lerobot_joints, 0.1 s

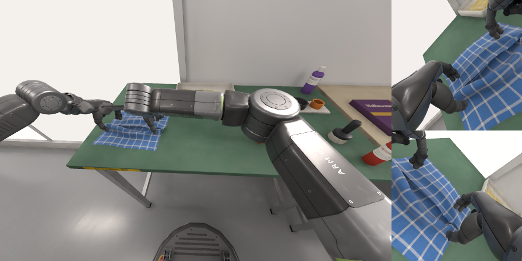R joints 100 -10 -90 75 -125 81 -103, 522 188 877, 1 0 -100, 98 19 1, 56, tips 15 11 124, 24 82 125, 6 82 126, -10 40 66, -21 39 59. L joints 90 76 -78 105 79 -58 16, 528 369 878, 1 -1 -100, -97 26 -1, 56, tips 15 -11 124, 24 -82 126, 6 -82 126, -10 -41 66, -22 -39 59. Torso joints 190. Base. Camera 153 6 1270, 66 2 -75, 3 -100 0
{"right_j1.pos": 100.0, "right_j2.pos": -9.6, "right_j3.pos": -89.6, "right_j4.pos": 75.5, "right_j5.pos": -125.4, "right_j6.pos": 80.9, "right_j7.pos": -103.0, "right_grip.pos": 59, "right_thumb_x.pos": 14.7, "right_thumb_y.pos": 10.8, "right_thumb_z.pos": 124.2, "right_index_x.pos": 23.9, "right_index_y.pos": 81.9, "right_index_z.pos": 125.0, "right_middle_x.pos": 6.3, "right_middle_y.pos": 82.1, "right_middle_z.pos": 125.5, "right_ring_x.pos": -9.7, "right_ring_y.pos": 40.5, "right_ring_z.pos": 65.8, "right_little_x.pos": -21.0, "right_little_y.pos": 39.0, "right_little_z.pos": 59.4, "left_j1.pos": 90.2, "left_j2.pos": 75.8, "left_j3.pos": -78.0, "left_j4.pos": 104.7, "left_j5.pos": 79.1, "left_j6.pos": -57.6, "left_j7.pos": 16.4, "left_grip.pos": 58, "left_thumb_x.pos": 15.1, "left_thumb_y.pos": -11.1, "left_thumb_z.pos": 124.3, "left_index_x.pos": 23.7, "left_index_y.pos": -82.1, "left_index_z.pos": 125.6, "left_middle_x.pos": 6.2, "left_middle_y.pos": -82.0, "left_middle_z.pos": 125.5, "left_ring_x.pos": -9.9, "left_ring_y.pos": -40.5, "left_ring_z.pos": 66.3, "left_little_x.pos": -21.7, "left_little_y.pos": -39.3, "left_little_z.pos": 59.2, "t1.pos": 190.4, "forward.pos": 0.0, "left.pos": 0.0, "turn_left.pos": 0.0}

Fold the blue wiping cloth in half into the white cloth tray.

{"right_j1.pos": 99.0, "right_j2.pos": -9.5, "right_j3.pos": -90.6, "right_j4.pos": 75.8, "right_j5.pos": -126.4, "right_j6.pos": 80.1, "right_j7.pos": -102.1, "right_grip.pos": 58, "right_thumb_x.pos": 14.8, "right_thumb_y.pos": 10.9, "right_thumb_z.pos": 124.3, "right_index_x.pos": 23.9, "right_index_y.pos": 82.0, "right_index_z.pos": 125.0, "right_middle_x.pos": 6.1, "right_middle_y.pos": 81.8, "right_middle_z.pos": 125.1, "right_ring_x.pos": -9.8, "right_ring_y.pos": 40.5, "right_ring_z.pos": 65.8, "right_little_x.pos": -21.7, "right_little_y.pos": 38.8, "right_little_z.pos": 59.6, "left_j1.pos": 92.3, "left_j2.pos": 76.0, "left_j3.pos": -82.8, "left_j4.pos": 104.9, "left_j5.pos": 78.5, "left_j6.pos": -54.7, "left_j7.pos": 17.0, "left_grip.pos": 58, "left_thumb_x.pos": 15.1, "left_thumb_y.pos": -11.7, "left_thumb_z.pos": 123.9, "left_index_x.pos": 23.6, "left_index_y.pos": -81.7, "left_index_z.pos": 125.6, "left_middle_x.pos": 6.3, "left_middle_y.pos": -82.1, "left_middle_z.pos": 125.5, "left_ring_x.pos": -9.9, "left_ring_y.pos": -40.5, "left_ring_z.pos": 66.4, "left_little_x.pos": -21.6, "left_little_y.pos": -39.4, "left_little_z.pos": 59.2, "t1.pos": 189.4, "forward.pos": 0.0, "left.pos": 0.0, "turn_left.pos": 0.0}
